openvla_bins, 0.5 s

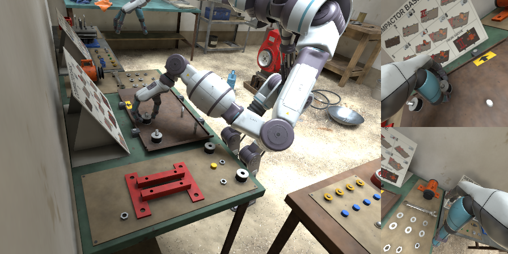R -311 -510 1280, -12 81 57, -94 8 -32, 119, tips 21 -14 152, 30 130 154, 6 130 155. L -186 -48 1028, -12 81 57, 89 -16 43, 36, tips 21 -30 153, 34 -85 154, 9 -88 154. Base. Camera 608, 12 -81 -57

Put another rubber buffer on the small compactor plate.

128 128 128 128 128 128 255 128 128 128 128 128 128 128 128 128 128 128 128 128 128 128 122 128 137 128 128 119 128 128 119 128 128 128 128
